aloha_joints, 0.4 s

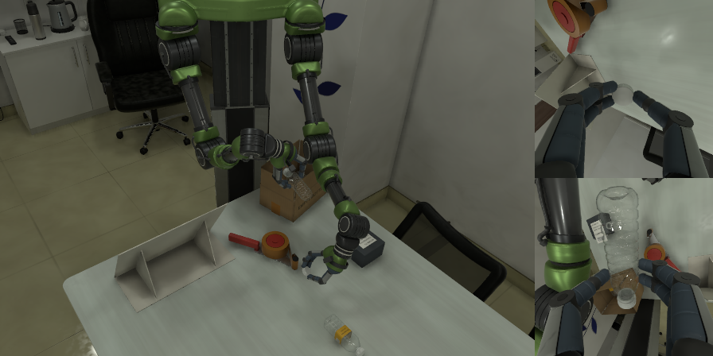R joints -25 28 105 64 -103 130, 484 134 1186, -9 37 -93, 29 -88 -38, 36, tips 0 -27 145, 12 27 146, -12 27 146. L joints 6 38 49 25 -70 -164, 674 167 942, -30 -59 -75, 87 14 -47, 21, tips 0 20 145, 12 -17 147, -12 -19 147. Torso joints 731. Base. Camera 1646 -131 2131, -77 12 -62, 13 99 2
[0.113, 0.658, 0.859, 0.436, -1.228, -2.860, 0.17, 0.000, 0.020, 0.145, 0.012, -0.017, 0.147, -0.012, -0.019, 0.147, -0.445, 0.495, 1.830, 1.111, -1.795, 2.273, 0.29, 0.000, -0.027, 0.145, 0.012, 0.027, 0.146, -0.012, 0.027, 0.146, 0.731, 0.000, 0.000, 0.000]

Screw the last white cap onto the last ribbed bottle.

[0.253, 0.829, 0.708, 0.745, -1.347, -2.682, 0.05, 0.000, 0.007, 0.139, 0.012, -0.005, 0.143, -0.012, -0.006, 0.143, -0.676, 0.339, 1.970, 0.989, -1.827, 2.328, 0.17, 0.000, -0.017, 0.143, 0.012, 0.018, 0.144, -0.012, 0.019, 0.144, 0.731, 0.000, 0.000, 0.000]
